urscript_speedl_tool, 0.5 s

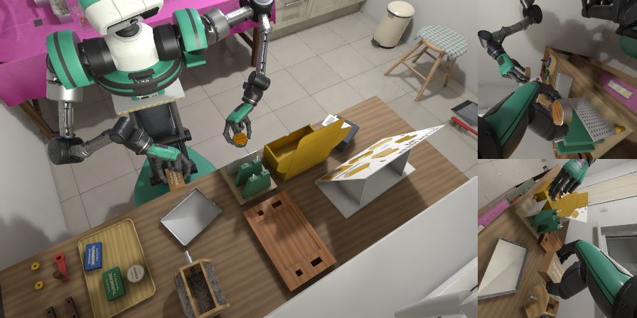R -183 840 462, 20 82 -54, 94 0 35, 46, tips 15 15 124, 24 76 125, 6 76 125, -10 43 56, -22 41 51. L 29 893 664, 20 82 -53, 94 0 35, 52, tips 14 -13 124, 24 -79 125, 6 -79 126, -10 -43 56, -22 -42 51. Base. Camera 1883, 2 84 54, 100 -3 0

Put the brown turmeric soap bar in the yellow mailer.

speedl(in_tool([0.000, 0.000, 0.000, 0.00, 0.00, 0.00]), a=5) # right
rq_move(172) # right
set_thumb([0.000, 0.000, 0.000]) # right
set_index([0.000, 0.000, 0.000]) # right
set_middle([0.000, 0.000, 0.000]) # right
set_ring([0.000, 0.000, 0.000]) # right
set_little([0.000, 0.000, 0.000]) # right
speedl(in_tool([0.000, 0.000, 0.000, 0.00, 0.00, 0.00]), a=5) # left
rq_move(157) # left
set_thumb([0.000, 0.000, 0.000]) # left
set_index([0.000, 0.000, 0.000]) # left
set_middle([0.000, 0.000, 0.000]) # left
set_ring([0.000, 0.000, 0.000]) # left
set_little([0.000, 0.000, 0.000]) # left
set_base([-0.029, 0.217, 0.090])
